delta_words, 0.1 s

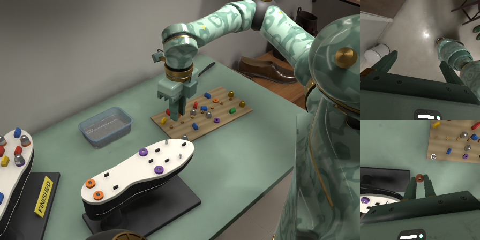R 7 622 744, 0 100 -1, 60 1 80, 20. L 42 487 -127, 0 100 0, 23 0 97, 110. Base. Camera 787, 1 66 75, 100 -2 0

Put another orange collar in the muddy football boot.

R left 9 up 32 near 42 ccw 3 close 20 L right 0 tipaway 0 B500500500
